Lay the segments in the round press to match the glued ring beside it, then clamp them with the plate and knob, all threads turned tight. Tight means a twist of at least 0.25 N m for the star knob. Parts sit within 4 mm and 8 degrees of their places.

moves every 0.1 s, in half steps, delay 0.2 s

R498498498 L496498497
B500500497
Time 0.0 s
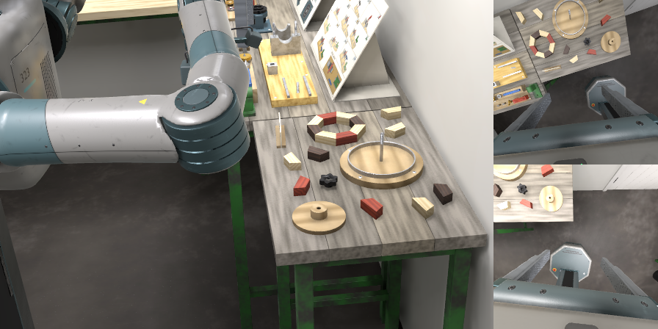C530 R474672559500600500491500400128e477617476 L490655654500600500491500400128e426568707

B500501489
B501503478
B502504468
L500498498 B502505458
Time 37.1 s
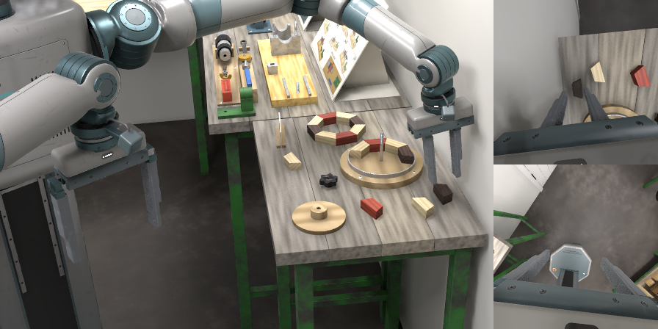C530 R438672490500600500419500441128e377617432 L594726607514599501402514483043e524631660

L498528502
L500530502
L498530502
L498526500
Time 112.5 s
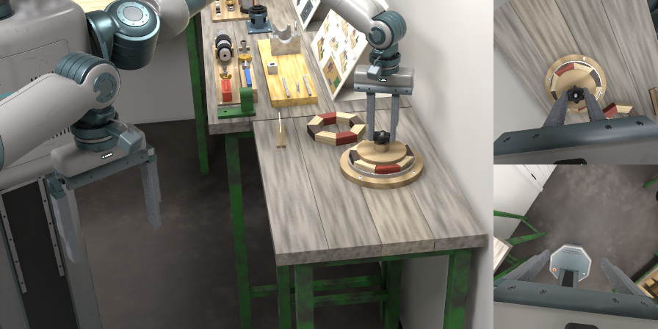C530 R438672490500600500419500441128e377618432 L565720643500600500403500524038e501613683

L498498500500534500500
L498498500500534500500
hold
hold
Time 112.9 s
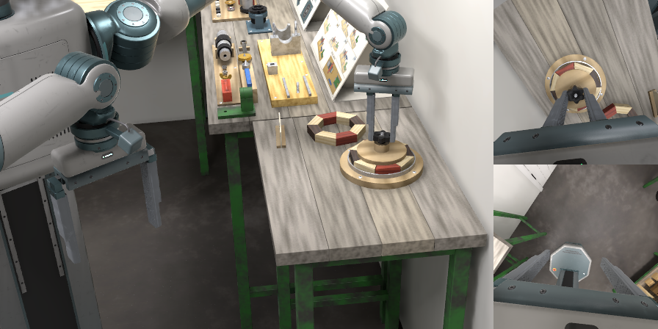C530 R438672490500600500419500441128e377618432 L565720643500600500405500532038e501613683

hold
hold
L498496502500504500518
hold
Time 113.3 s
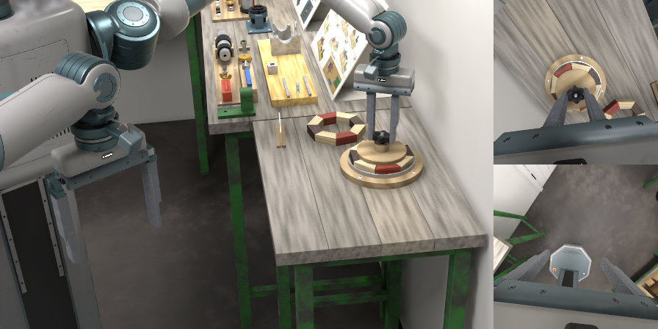C530 R438672490500600500419500441128e377618432 L565720643500600501407500537038e501613683

hold
hold
L496490499500500500519
L496478499e495504505
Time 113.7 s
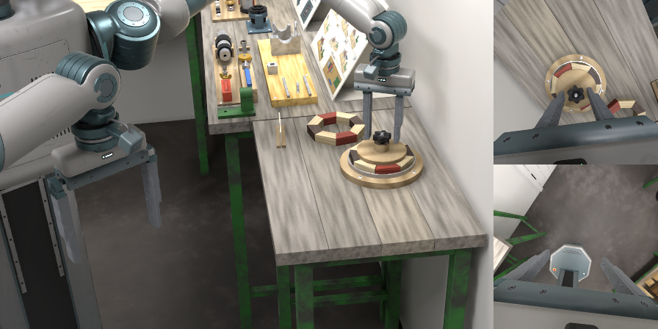C530 R438672490500600500419500441128e377618432 L565720643500600501408499538056e501613683

L496452499
L498422500
L492392500
L482372496
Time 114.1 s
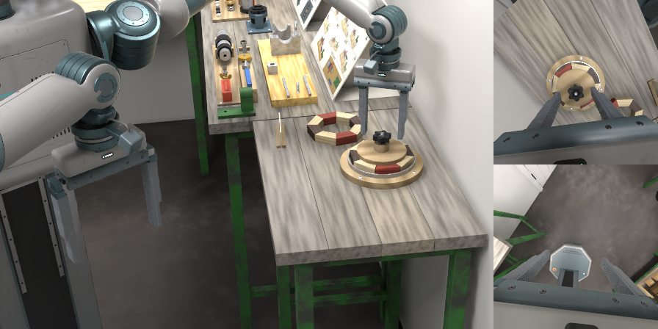C530 R438672490500600500419500441128e377617432 L565714643500600500407499538075e499613685

L465370491
L446378483
L429404479e452474525
L417440475
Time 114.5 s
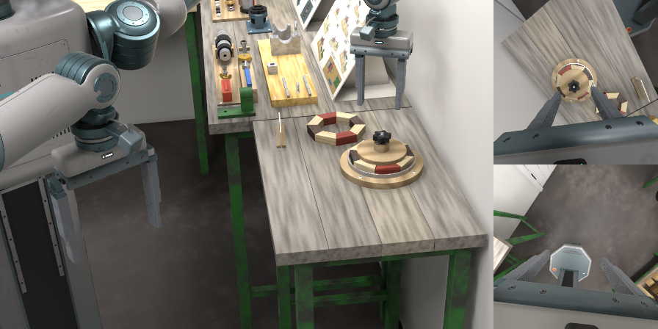C530 R438672490500600500419500441128e377617432 L561692642500600501407500538075e492606688

L421472475
L439490481
L462496488
L481498494
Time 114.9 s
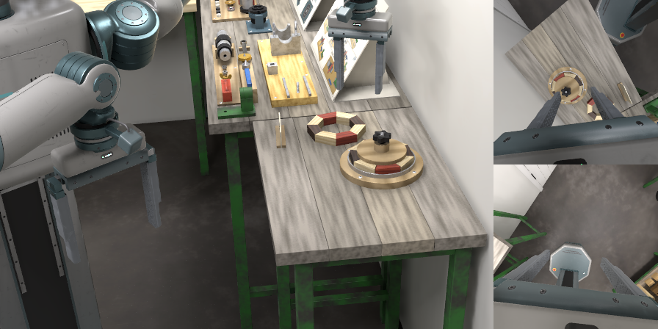C530 R438672490500600500419500441128e377618432 L549685638500600501407500538075e485603692

hold
hold
L496498501
hold
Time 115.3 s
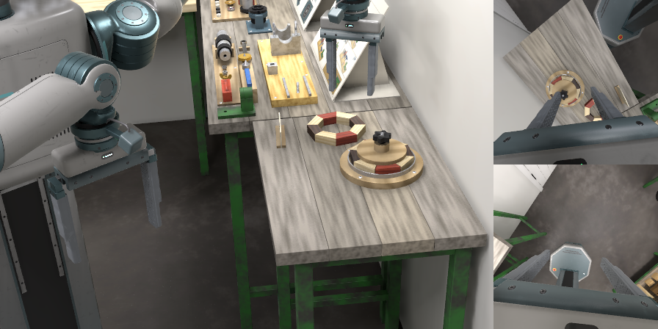C530 R438672490500600500419500441128e377618432 L547685637500600501407499538075e484603692

hold
hold
hold
hold
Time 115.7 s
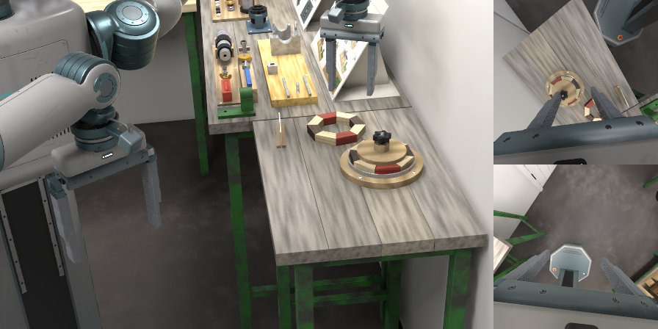C530 R438672490500600500419500441128e377618432 L546685637499600501407499538075e484603692

hold
hold
hold
hold
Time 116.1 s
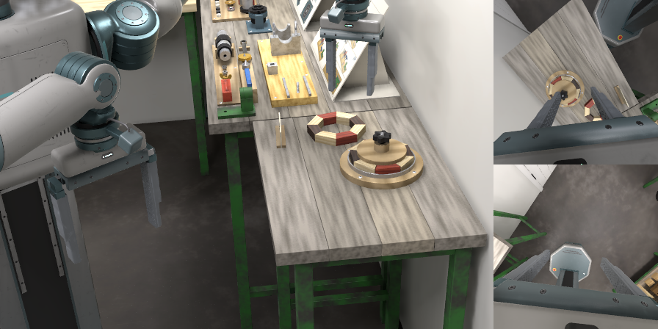C530 R438672490500600500419500441128e377618432 L546685637499600501407499538075e484603692

done
